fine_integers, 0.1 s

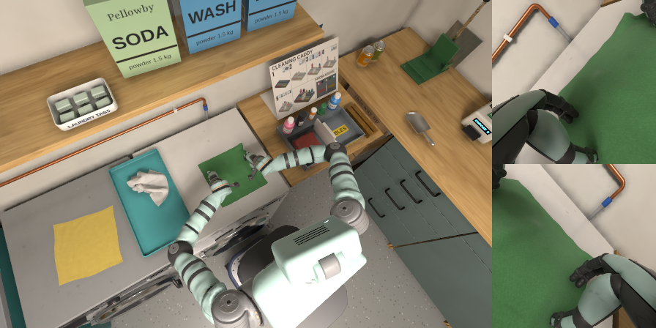R 504 -187 13, 2 0 -100, 99 -10 2, 50, tips 13 9 104, 18 70 105, 3 71 105. L 525 6 13, 2 0 -100, -99 11 -2, 49, tips 13 -9 105, 18 -70 106, 4 -71 105. Base. Camera 130 175 1234, 29 -26 -92, -59 -81 4
50424,-18725,1293,23238,20951,303,4959,1274,852,10438,1754,7049,10517,316,7092,10532,52451,565,1286,-20886,23241,-197,4923,1273,-860,10451,1769,-7022,10561,357,-7065,10508,0,0,0

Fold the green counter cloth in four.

50460,-18710,1128,23240,20948,296,5022,1281,789,10440,1750,7067,10517,320,7106,10533,52508,594,1054,-20891,23232,-191,5007,1304,-784,10460,1766,-7041,10561,361,-7075,10506,-2,-21,0
